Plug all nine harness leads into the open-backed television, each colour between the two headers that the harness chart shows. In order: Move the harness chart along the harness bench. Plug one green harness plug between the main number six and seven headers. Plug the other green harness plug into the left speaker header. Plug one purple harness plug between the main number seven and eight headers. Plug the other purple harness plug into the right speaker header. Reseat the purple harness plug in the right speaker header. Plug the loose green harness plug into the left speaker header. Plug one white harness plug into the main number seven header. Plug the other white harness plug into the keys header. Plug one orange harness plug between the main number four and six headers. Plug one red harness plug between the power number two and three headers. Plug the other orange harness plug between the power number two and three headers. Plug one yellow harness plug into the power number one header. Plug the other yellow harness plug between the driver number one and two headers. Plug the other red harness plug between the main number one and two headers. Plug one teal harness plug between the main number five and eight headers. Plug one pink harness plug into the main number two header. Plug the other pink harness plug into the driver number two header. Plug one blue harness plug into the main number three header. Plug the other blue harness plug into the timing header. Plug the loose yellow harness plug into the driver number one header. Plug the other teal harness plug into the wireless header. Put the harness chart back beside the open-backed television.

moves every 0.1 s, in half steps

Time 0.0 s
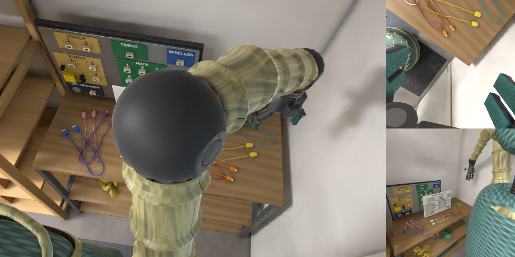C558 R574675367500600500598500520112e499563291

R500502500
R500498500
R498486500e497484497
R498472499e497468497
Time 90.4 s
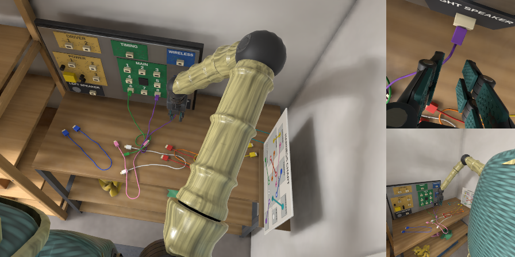C558 R504772434501599512599501486030e549618374

hold
hold
R500514516500498498500
R504526532e500530510
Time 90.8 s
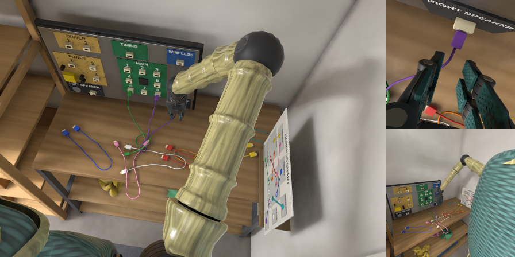C558 R504773436502599512599500487030e548619375

R504530532e502532510
R503524522e501520506
R500510510
hold
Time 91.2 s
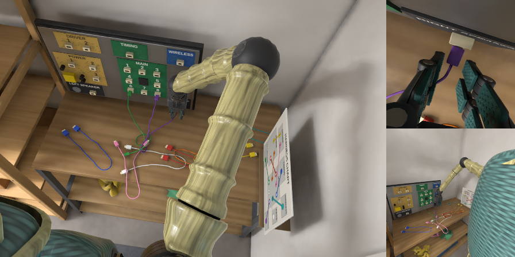C558 R504777440502599511599500487030e548625377

hold
R500502498502500500470
hold
R498502500500500500500
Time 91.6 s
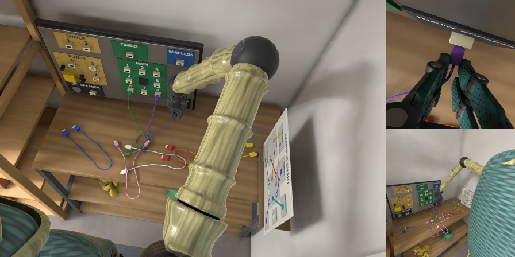C558 R504777440502599512599500487015e548624377

R498500500
hold
R497500497
R496500493
R497500486
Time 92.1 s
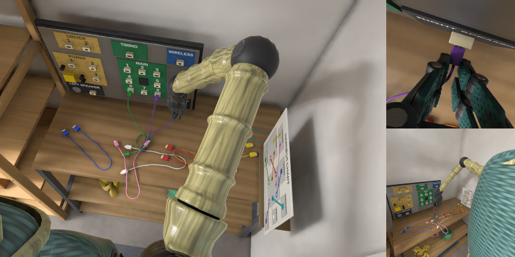C558 R504777440502599512599500487015e547624377

R495500481
R494500477
R495500479
R499502488
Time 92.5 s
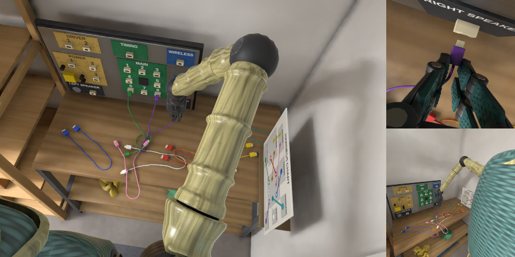C558 R504777436502599512599500487015e546622377

hold
hold
hold
R492484483498500500500
